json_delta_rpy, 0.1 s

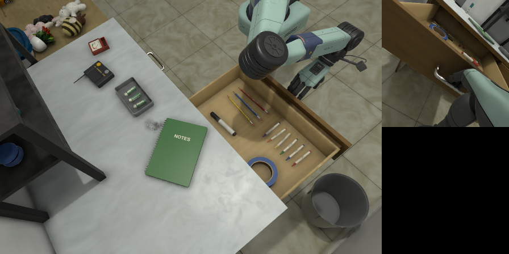R 96 310 44, 12 0 -99, 99 0 12, 96, tips 15 -12 123, 21 105 124, 4 106 125, -13 105 122, -28 104 102. Camera 697 554 940, -17 -42 -89, -80 59 -12

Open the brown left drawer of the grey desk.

{"arm": {"position": {"x": 0.7, "y": 0.0, "z": 17.7}, "grip": 0.96}}
